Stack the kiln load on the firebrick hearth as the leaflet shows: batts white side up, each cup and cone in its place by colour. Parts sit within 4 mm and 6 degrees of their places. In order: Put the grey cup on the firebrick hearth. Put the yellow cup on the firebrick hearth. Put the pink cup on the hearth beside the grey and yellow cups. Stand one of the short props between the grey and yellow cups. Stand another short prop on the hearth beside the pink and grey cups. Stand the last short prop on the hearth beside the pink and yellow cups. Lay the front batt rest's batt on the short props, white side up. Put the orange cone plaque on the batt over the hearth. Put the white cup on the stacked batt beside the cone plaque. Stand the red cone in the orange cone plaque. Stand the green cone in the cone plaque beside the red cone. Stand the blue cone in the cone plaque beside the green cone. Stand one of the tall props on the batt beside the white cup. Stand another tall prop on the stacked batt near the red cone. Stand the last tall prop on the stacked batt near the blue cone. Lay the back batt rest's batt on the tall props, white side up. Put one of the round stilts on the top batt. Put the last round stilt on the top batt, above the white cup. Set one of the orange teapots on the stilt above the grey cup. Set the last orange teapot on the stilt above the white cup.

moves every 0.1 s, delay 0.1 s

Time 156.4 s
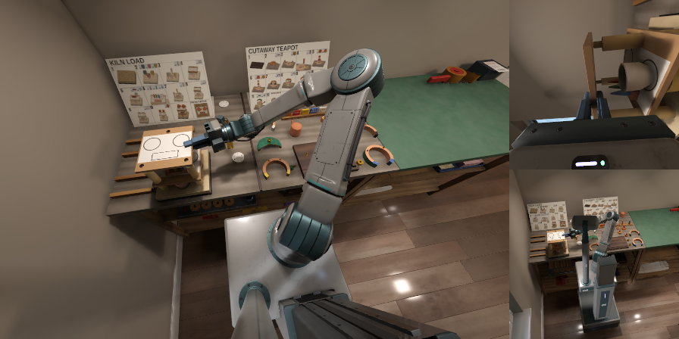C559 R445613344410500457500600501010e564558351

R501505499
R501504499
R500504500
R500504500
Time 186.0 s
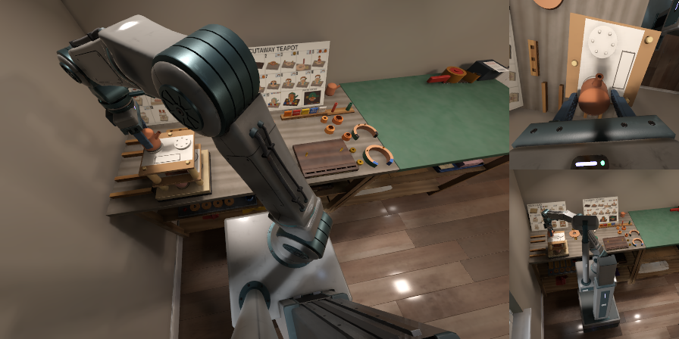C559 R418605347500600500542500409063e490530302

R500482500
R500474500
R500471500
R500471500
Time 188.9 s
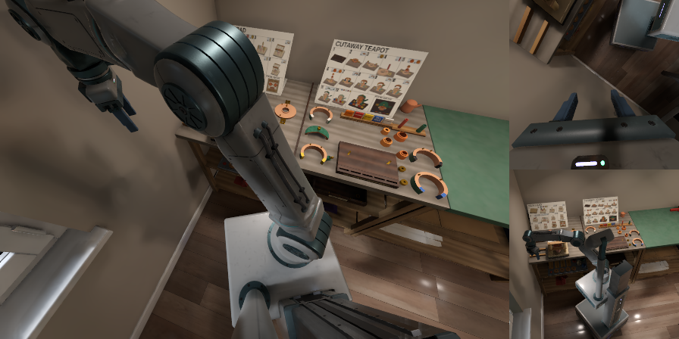C559 R417585347500600500541500409063e493529304

B468497584
B467497586
B467497588
B467496588
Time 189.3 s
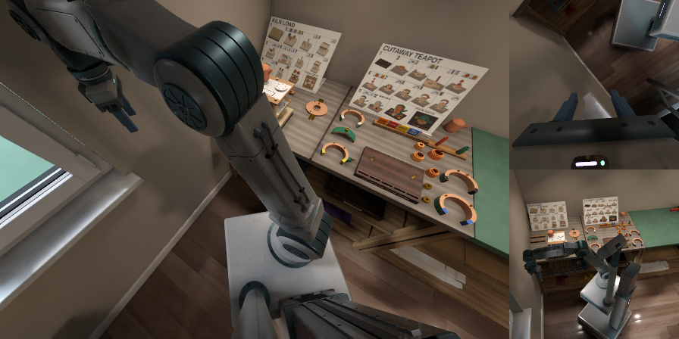C559 R417586347500600500541500409063e493529305

B467496588
B467496586
B467497584
B468497583
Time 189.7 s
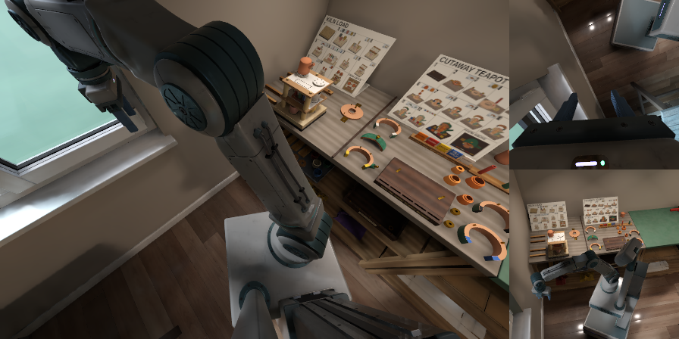C559 R417586347500600500542500409063e493529305

B468497582
B469497582
B470497578
B472497575
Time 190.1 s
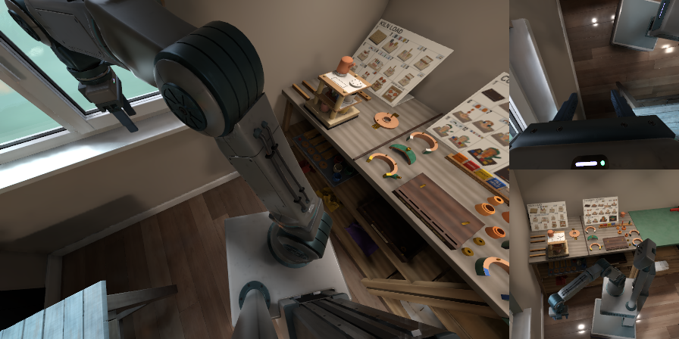C559 R417586347500600500541500409063e492529302

B473497571
B474497567
B475497563
B477498558
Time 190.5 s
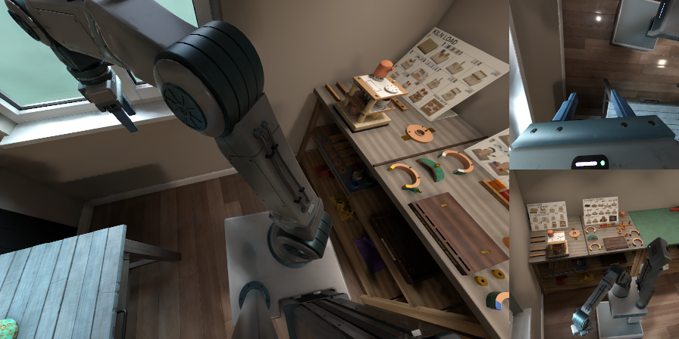C559 R417586347500600500542500409063e492529302

R501500501 B479498554
B481498549
B483498545
B485498539
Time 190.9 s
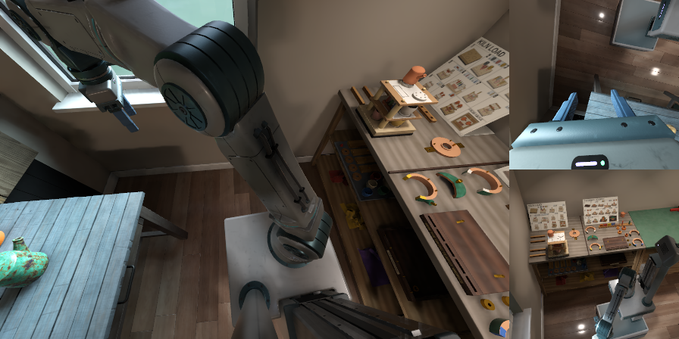C559 R418586347500600500542500409063e492529302

B488498534
R501499501 B490498528
B492498522
R501500501 B494498516
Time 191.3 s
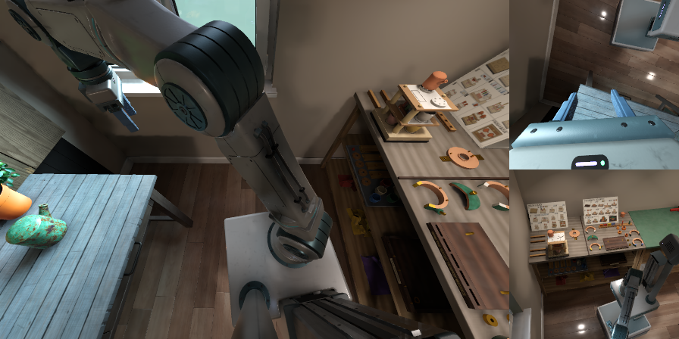C559 R418585347500600500542500409063e492529302

B497498509
B498499504
B495499495
B489499483
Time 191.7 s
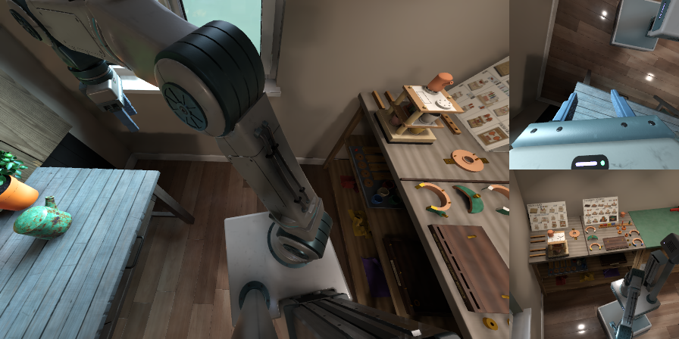C559 R418586347500600500541500409063e492529301

R500499499 B481499467
R501499501 B473500450
R502500501 B466501434
R502500501500501501500 B460502422
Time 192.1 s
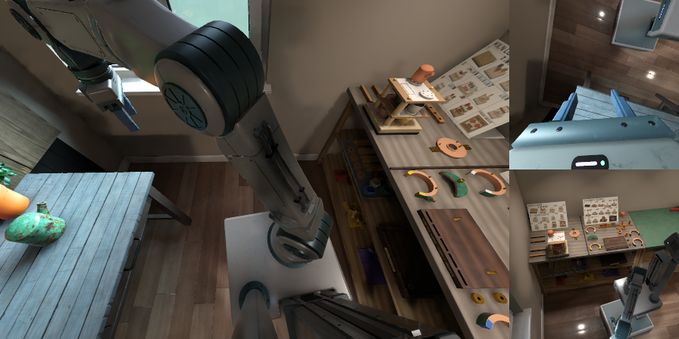C559 R418586347500600500542500409063e492529302

B456503415
B453504411
B451505408
B450505410
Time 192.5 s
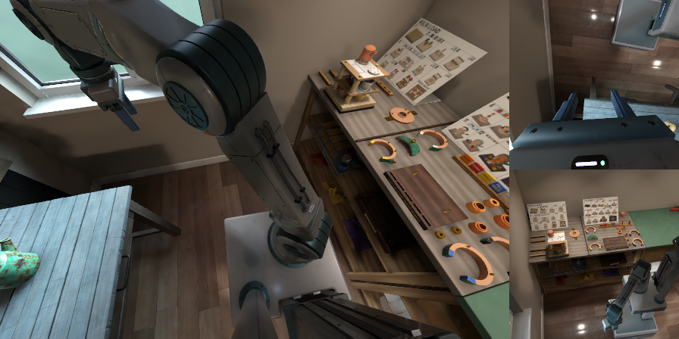C559 R418586348500600500541500409063e491529303

B451505413
B454505419
B458505426
B463504436
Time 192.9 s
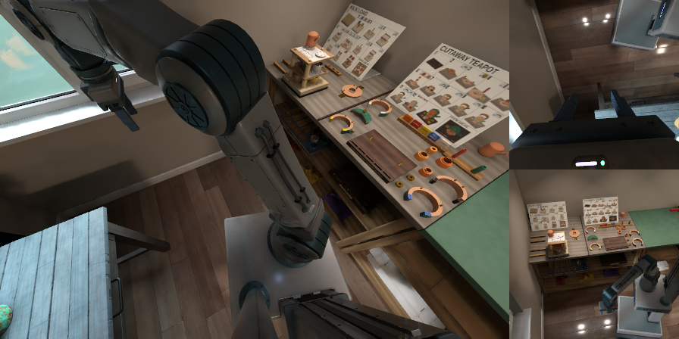C559 R418586348499600500541500409063e491529303

B468504449
B475503462
R499500500 B484503476
R499500500 B492502490
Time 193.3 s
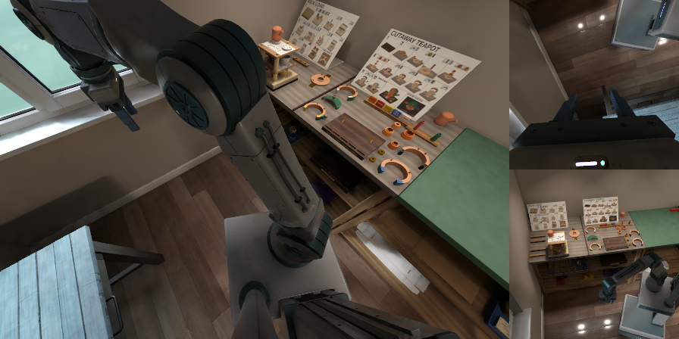C559 R418585348499600500541500409063e492529302

R499500499
R500500499500499500500
hold
hold
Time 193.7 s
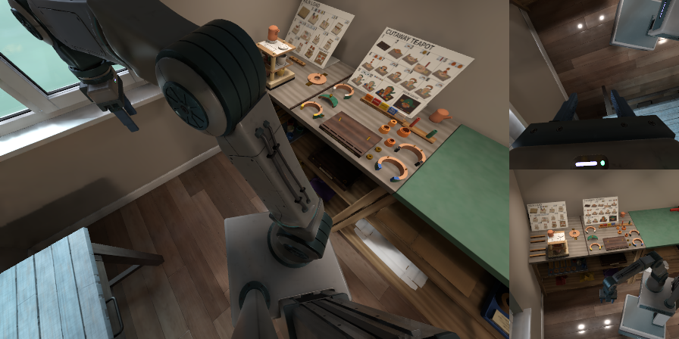C559 R418586347499600500542500409063e492529302

hold
B500500500
B501500497
B505500490
B509500479
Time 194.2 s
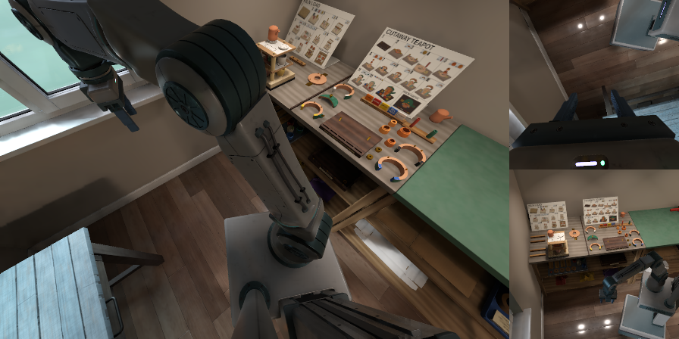C559 R418585347499600500542500409063e492529302

B514500468
R501500502 B518499457
B522499449
R501500502 B525498441
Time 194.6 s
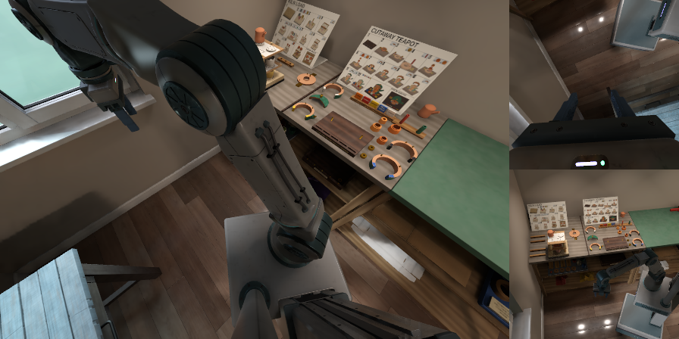C559 R418585347499600500542501409063e492529300

B529498434
R501500501 B532497427
B534497422
R501500501 B536496417
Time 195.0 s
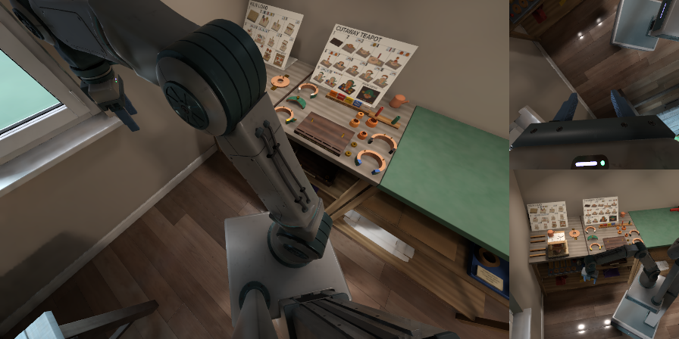C559 R418586348500600500542500409063e492529299

B538496415
B539496414
B540496415
B540496415
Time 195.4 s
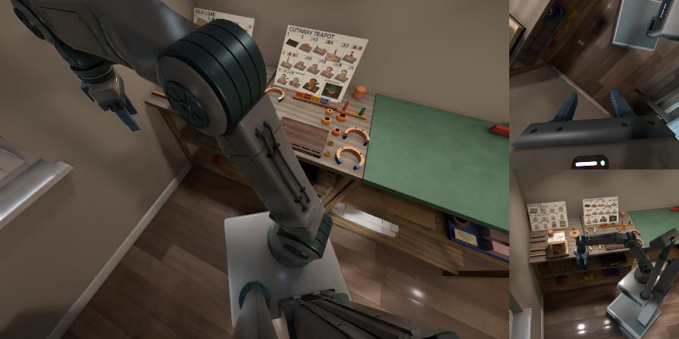C559 R418586348500600500542500409063e492529298

B539496416
B538496419
B536496423
B535496429
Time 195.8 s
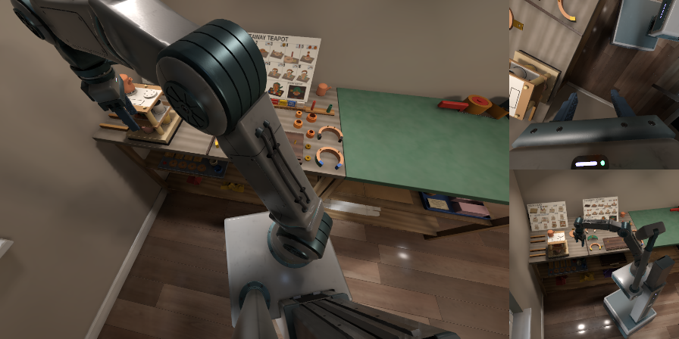C559 R418586348500600500542500409063e493529302

B532497434
B529497441
B526497447
B523498455
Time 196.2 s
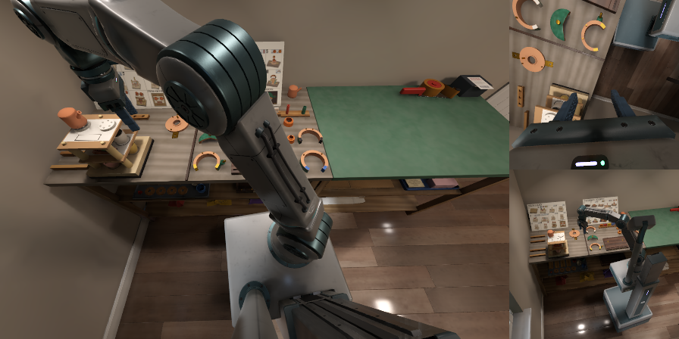C559 R418586348499600500542500409063e492529302

R500500499 B519498464
B514498471
R500499498 B510498478
B506498487
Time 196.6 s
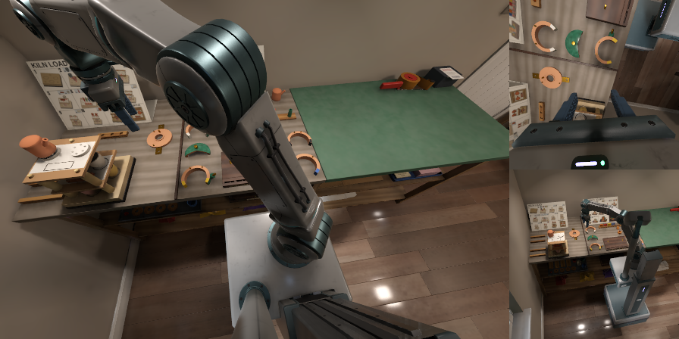C559 R418586347499600500542500409063e492529301

R499499499
R499500498
hold
hold
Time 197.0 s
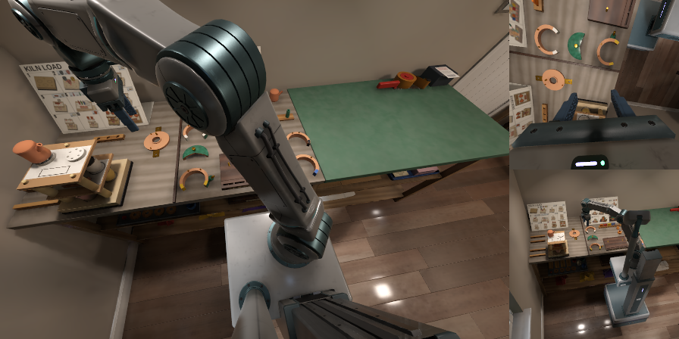C559 R418586347499600500542500409063e492529302

hold
hold
hold
hold
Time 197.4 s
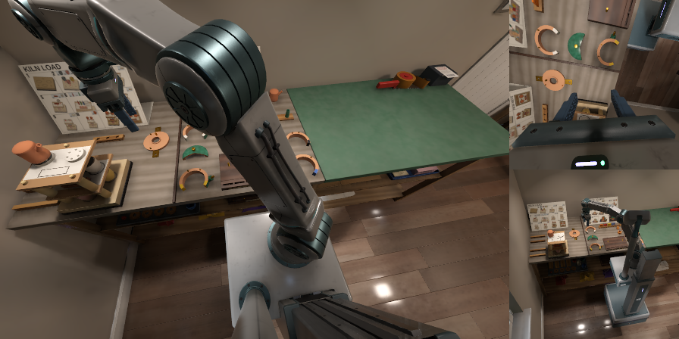C559 R418586347499600500542500409063e492529302

hold
hold
R512497512500497499500 B500500500
R525496525501493498510
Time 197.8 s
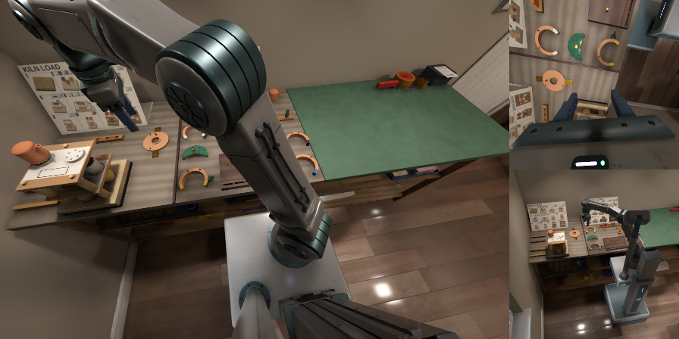C559 R418586347500600500542500409063e492529302

R538501537502490497500
R543508543502487497505
R546513547503484496500
R547515548504483496500
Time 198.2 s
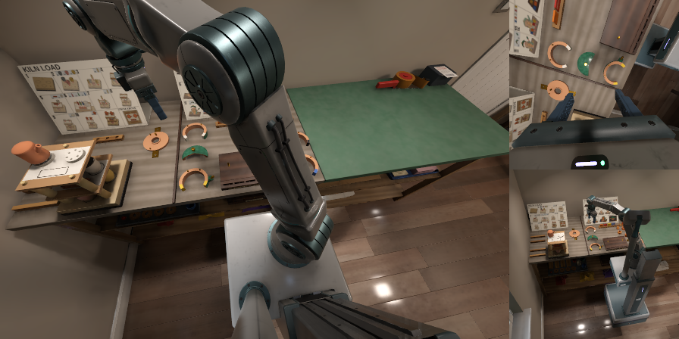C559 R434587363504600503556500417078e498528305

R546516546504482495500
R546516546504481495500
R545517547505479495500
R545516547506478496500
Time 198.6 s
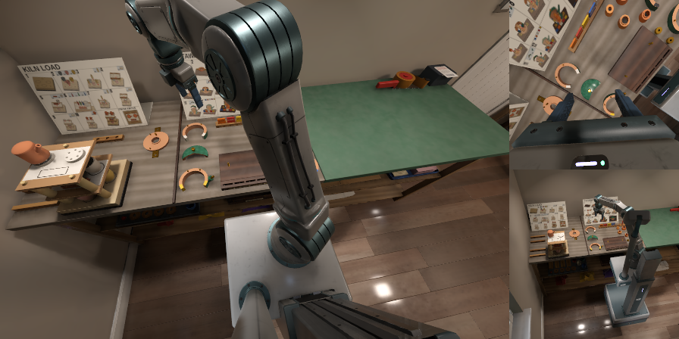C559 R454594383509599510577500436078e503527310

R545516547506478496500
R545517547507478497500
R544517547507477497500
R544516546507477498500
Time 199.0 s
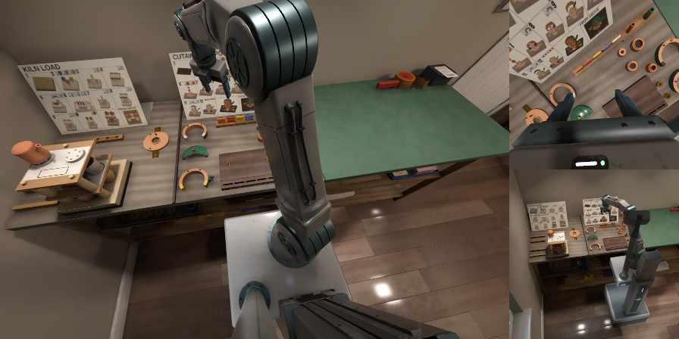C559 R472601403509597522593500464078e509528315

R544516547508477499500
R544517547508476499500
R543516547508476499500
R542516547508477500500
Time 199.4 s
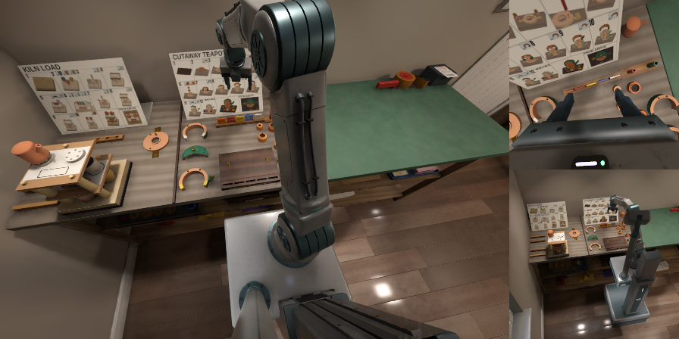C559 R491608423501594534600499498078e516529323

R542516546507478501500
R543516546507478502500
R542517546507479503500
R542518546507480503500
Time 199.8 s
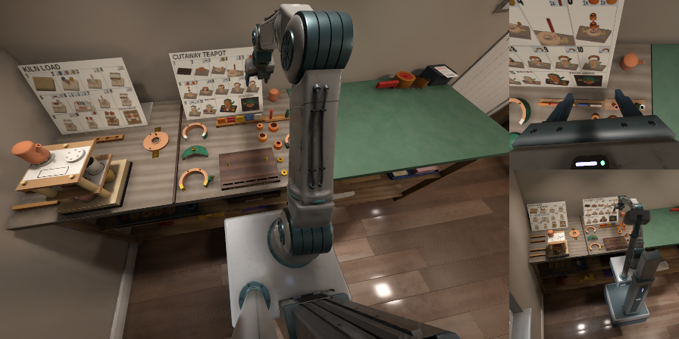C559 R509615442488590541595499531078e529535335

R541520545506481503500
R540523543505482503500
R538529541505483503500
R535534537505485504500
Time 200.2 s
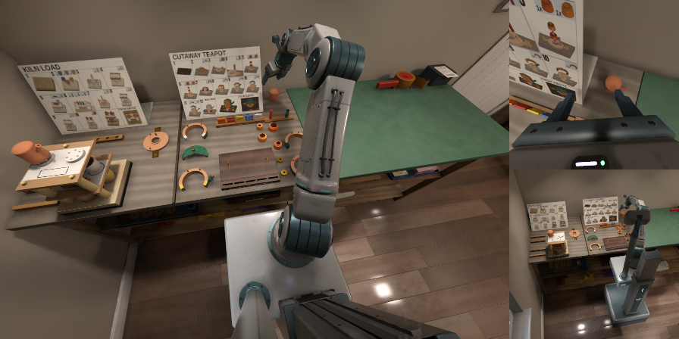C559 R526624461473587542583499556078e547551350

R526537527504488503500
R516535517502491502500
R506524508502495501500
R502514503501498501500
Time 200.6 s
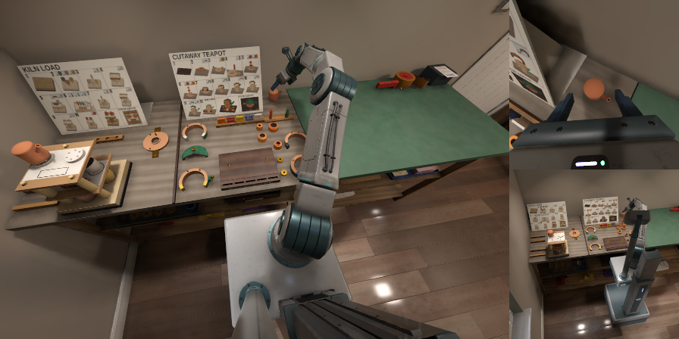C559 R536639472463584540573500569078e558572361

R500505500
R500502500
hold
R500500500
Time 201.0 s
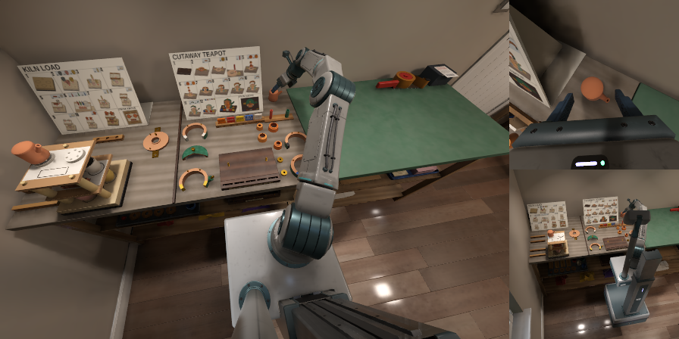C559 R536641472462583540572500569078e559576363

hold
hold
R490507507500499500500
R481515513
R483525512500499499500
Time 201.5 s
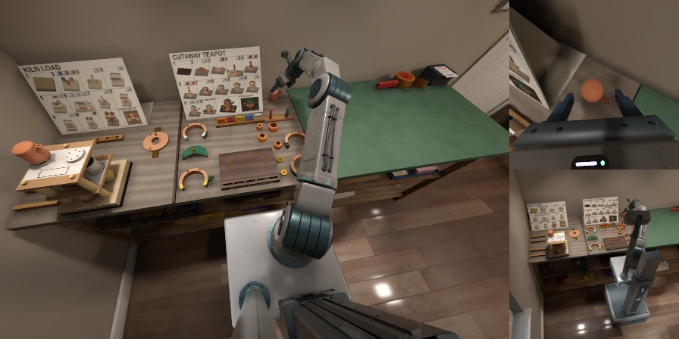C559 R535642473462583540572499570078e557577364

R492527506
R499521502
R500513501
hold
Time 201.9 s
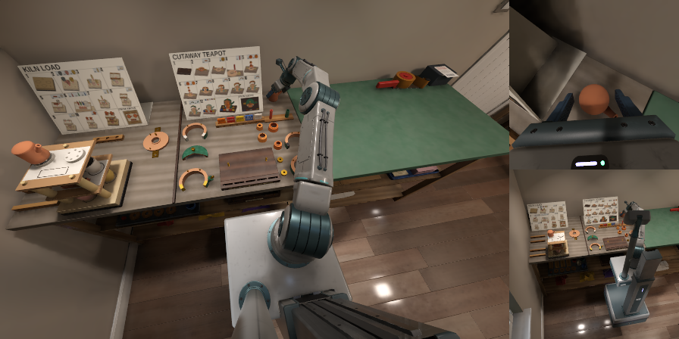C559 R530653476462584540571499570078e554586367

R500501499
hold
R500500500500500500470
hold
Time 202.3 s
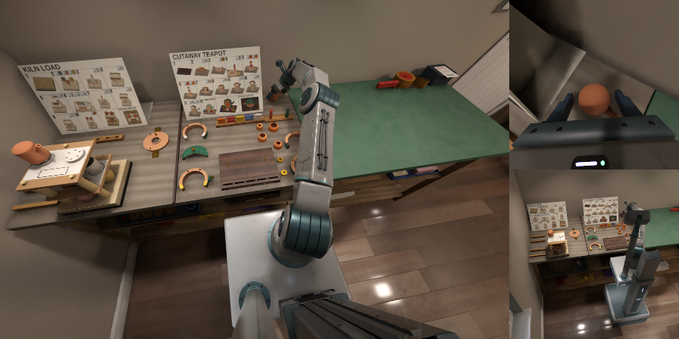C559 R530654476462584540571499570076e554586367

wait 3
R500500500500500500491
hold
hold
R500488500
R500475498
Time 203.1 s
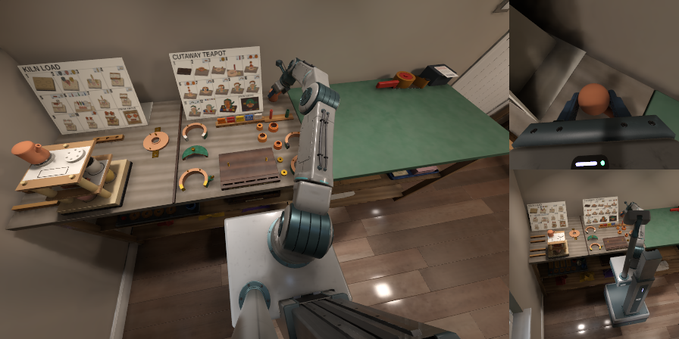C559 R530654476462584540571499570053e554586367

R499463485
R497460469500499501500
R494456459
R489455455
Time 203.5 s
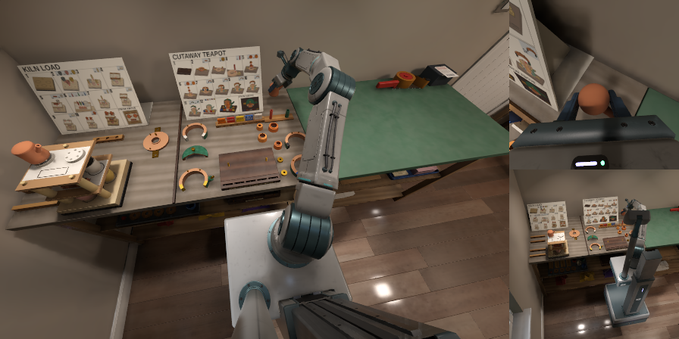C559 R529641470462583540571499570053e557572361

R481458453500498500500
R474461453
R467466454
R460471456499498500500
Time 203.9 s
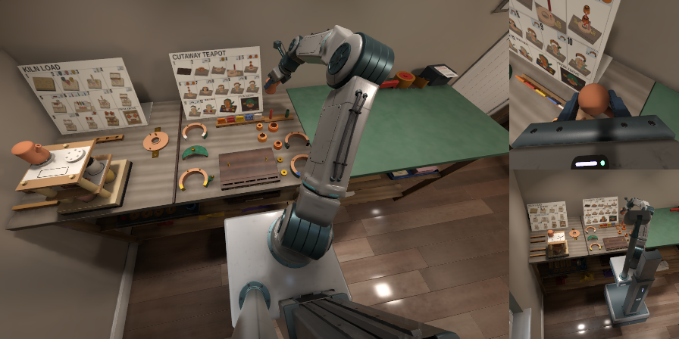C559 R521622448461583540570498571053e557548345

R455477458
R451482460499498500500
R448487462
R446490464500498500500
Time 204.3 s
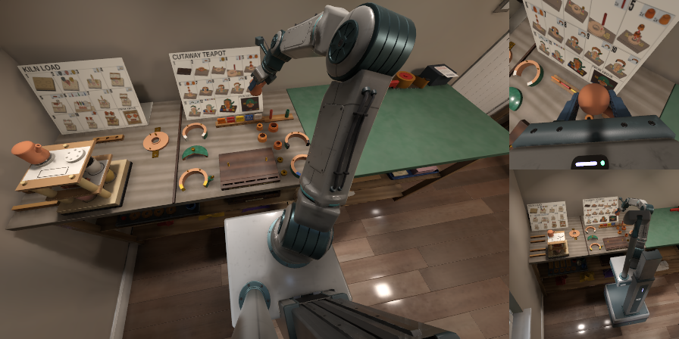C559 R501613431460583539568499573053e549534331

R445492466
R445493466500498501500
R445493466
R445493466499498500500
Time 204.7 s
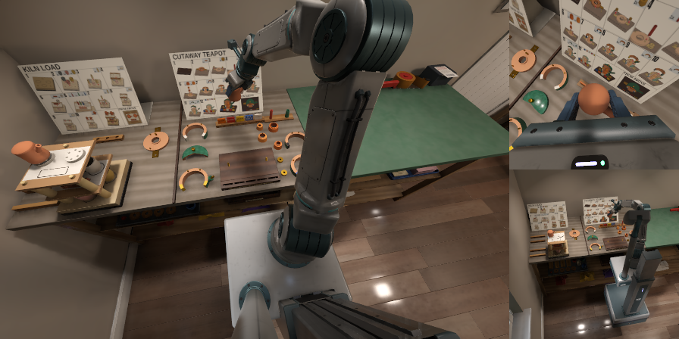C559 R478610416459583538567499575053e539527323

R444493466500498500500
R444493466500498500500
R445493465500498500500
R445493466500498500500
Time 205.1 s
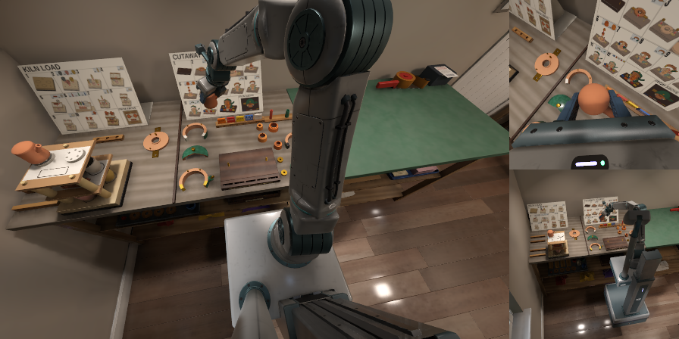C559 R455607402458583537565499576053e528524316

R445494466500498500500
R445494466
R445493466500498500500
R444493465
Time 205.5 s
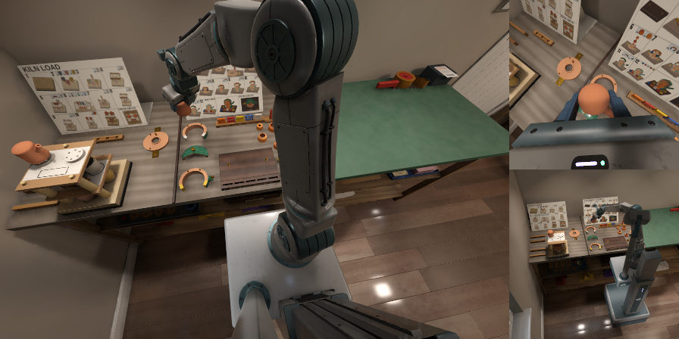C559 R431604387457583536563499578053e518524312

R445494465500498500500
R445494465
R445493466500498501500
R445493466
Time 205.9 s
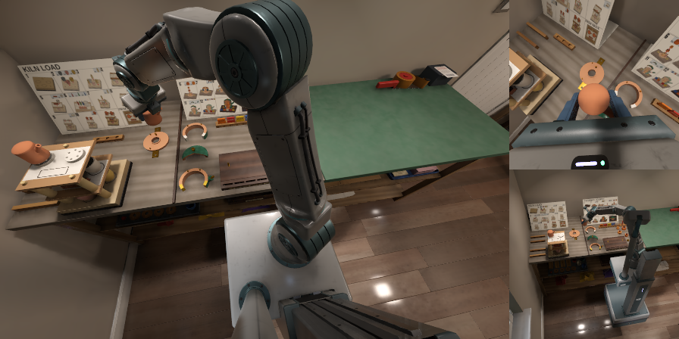C559 R411602375457583535562499579053e506526310

R445494466
R445494465501499500500
R445494465501498500500
R446495466
